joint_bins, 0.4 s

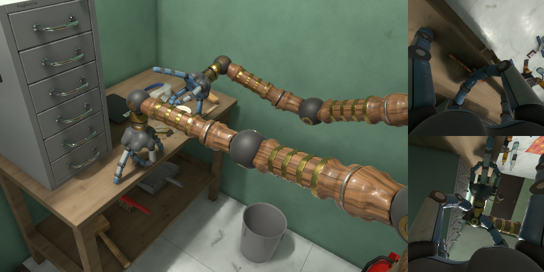R joints 25 53 -37 61 95 -78 -127, 900 -87 200, 19 92 -33, -80 34 49, 34, tips 0 -27 163, 146 0 158, 0 27 163, -146 0 158. L joints -24 67 50 37 -45 -90 -4, 909 100 13, 3 0 -100, -100 0 -3, 0, tips 0 9 162, 123 0 174, 0 -9 163, -122 0 174. Torso joints 266. Camera 240 758 860, 41 -68 -60, -82 -56 8

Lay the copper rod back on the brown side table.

128 128 128 128 128 128 128 45 128 128 128 128 128 128 128 128 128 128 128 128 130 128 128 123 129 132 130 0 128 130 129 136 128 124 128 127 129 120 128 123 128
